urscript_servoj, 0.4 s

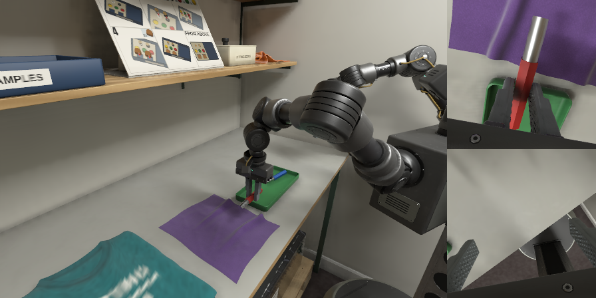R joints 146 -15 -122 83 -43 58 -161, 449 87 156, 0 0 -100, 0 -100 0, 110. L joints 16 128 -23 121 -67 30 51, 275 578 64, 0 -1 -100, 89 46 0, 19. Torso joints 555. Camera -308 971 527, 83 -40 -39, -43 -90 1
servoj([2.5497, -0.2669, -2.1312, 1.4552, -0.7439, 1.0181, -2.8163]) # right
rq_move(0) # right
servoj([0.2867, 2.2350, -0.4016, 2.1089, -1.1716, 0.5220, 0.8877]) # left
rq_move(211) # left
set_torso([0.555])

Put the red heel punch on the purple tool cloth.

servoj([2.5493, -0.2660, -2.1311, 1.4572, -0.7440, 1.0159, -2.8158]) # right
servoj([0.3591, 2.2596, -0.6743, 1.8458, -1.1727, 0.5468, 0.4941]) # left
rq_move(255) # left
